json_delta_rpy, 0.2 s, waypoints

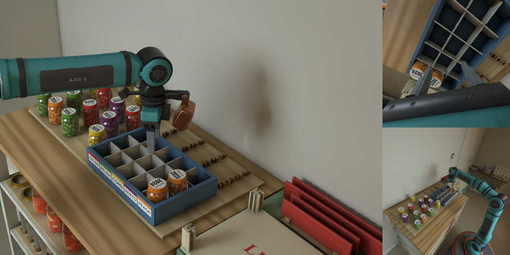R 721 9 173, 0 -1 -100, 46 89 -1, 68. Camera 371 -1114 946, 32 79 -53, 93 -36 3

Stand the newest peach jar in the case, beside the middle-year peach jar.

{"arm": {"position": {"x": -30.4, "y": 66.4, "z": -0.4}, "rotation": {"roll": 0.4, "pitch": -0.3, "yaw": -0.3}}}
